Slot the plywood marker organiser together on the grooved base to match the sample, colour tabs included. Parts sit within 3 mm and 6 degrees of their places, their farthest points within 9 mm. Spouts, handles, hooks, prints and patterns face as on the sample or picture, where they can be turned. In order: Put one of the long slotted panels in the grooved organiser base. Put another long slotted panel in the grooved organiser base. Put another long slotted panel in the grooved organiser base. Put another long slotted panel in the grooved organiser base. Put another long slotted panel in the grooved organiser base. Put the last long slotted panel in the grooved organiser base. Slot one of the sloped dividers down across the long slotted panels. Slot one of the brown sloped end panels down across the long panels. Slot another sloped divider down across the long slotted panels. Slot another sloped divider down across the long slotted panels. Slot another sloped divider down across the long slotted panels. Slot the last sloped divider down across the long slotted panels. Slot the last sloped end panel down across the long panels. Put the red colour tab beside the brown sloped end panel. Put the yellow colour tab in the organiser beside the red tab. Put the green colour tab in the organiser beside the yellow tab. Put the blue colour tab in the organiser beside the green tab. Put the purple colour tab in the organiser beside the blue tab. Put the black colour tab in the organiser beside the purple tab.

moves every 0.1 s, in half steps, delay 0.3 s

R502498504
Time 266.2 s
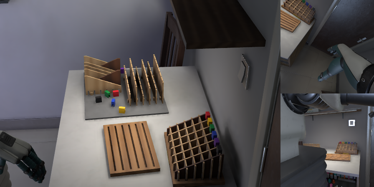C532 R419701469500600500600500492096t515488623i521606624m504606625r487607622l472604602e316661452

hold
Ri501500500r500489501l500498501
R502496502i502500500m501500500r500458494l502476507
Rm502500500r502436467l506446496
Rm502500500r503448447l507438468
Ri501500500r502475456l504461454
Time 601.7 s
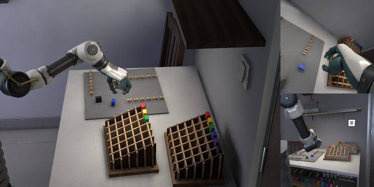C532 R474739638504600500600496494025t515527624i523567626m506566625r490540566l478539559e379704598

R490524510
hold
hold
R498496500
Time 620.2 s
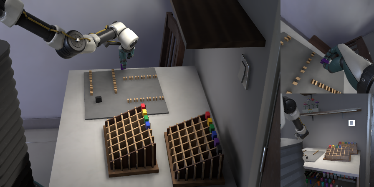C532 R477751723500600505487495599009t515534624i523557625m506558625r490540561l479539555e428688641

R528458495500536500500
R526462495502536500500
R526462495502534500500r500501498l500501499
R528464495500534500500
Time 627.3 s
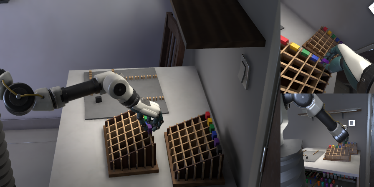C532 R507732561505600503599495513009t514534624i523557625m506558625r490543556l478542551e401687541

R496506500
R494508500
R496510500
R496512500
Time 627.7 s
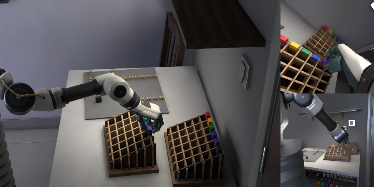C532 R507733561505600503599495513009t514534624i523557625m506558625r490543556l478542551e401687542

R496512500
R496512502
R496510502
hold
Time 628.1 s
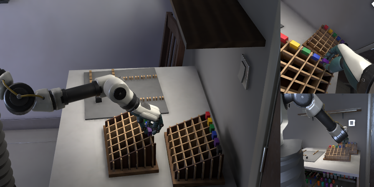C532 R507735561505600503599495513009t514534624i523557625m506558625r490543556l478542551e401688542

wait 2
R496500500t501508498i499495499m500496499
R496496500t500501500i500500501m500499500
R496494500t500498500i500502500m500502500
Rt500496500i500504500m500504500
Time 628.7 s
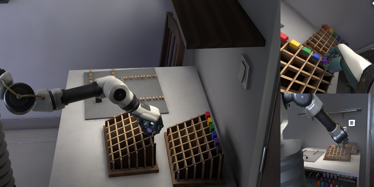C532 R507736561505600503599495513009t514534624i523557625m506558625r490543556l478542551e401688543

R496494502t500493500i500509499m500508500r500499502l500499501
R496488502m500507500r501497504l501497503
R492466508500496500500t500497500r500499505l500499504
R487448519500490500500i500501500r500499503l501499503
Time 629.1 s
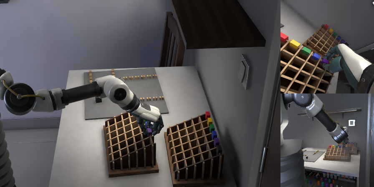C532 R507735561504600503599495513015t514531624i523560626m506561626r490543556l478542551e401688542

R468454547500474500500r500500502l501500506
R449472578500458500500t501500500r500500502
R440488595500450500500r500500502
R440494599500448500500r500500502
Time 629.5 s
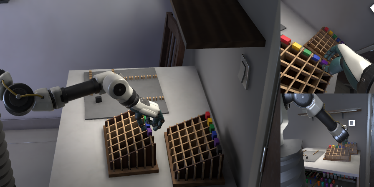C532 R505729564504600503598495518026t514527624i524567625m506567626r490541561l478540555e400687538

R440500599500448500500r500500502
R440502599500448500500r500500502
R440506599500448500500r500500502
R440506599500448500500
